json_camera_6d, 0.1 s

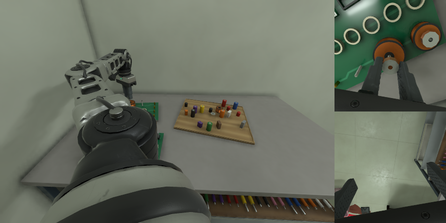R 358 125 -132, 0 83 55, -31 -52 79, 110. L -215 -86 726, 0 84 55, -78 -35 52, 24. Base. Head 72 33. Camera 406, 0 -84 -55
{"right": {"position": [0.358, 0.125, -0.132], "rotation": [-0.951, 0.171, -0.259, -0.310, -0.523, 0.794], "gripper": 0.110}, "left": {"position": [-0.215, -0.086, 0.726], "rotation": [-0.626, 0.426, -0.653, -0.780, -0.347, 0.521], "gripper": 0.024}, "base": [0.000, 0.000, 0.000], "head": [1.256, 0.582]}

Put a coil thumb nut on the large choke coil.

{"right": {"position": [0.358, 0.125, -0.132], "rotation": [-0.951, 0.171, -0.259, -0.310, -0.523, 0.794], "gripper": 0.110}, "left": {"position": [-0.214, -0.083, 0.728], "rotation": [-0.627, 0.426, -0.652, -0.779, -0.347, 0.523], "gripper": 0.001}, "base": [0.000, 0.000, 0.000], "head": [1.255, 0.583]}
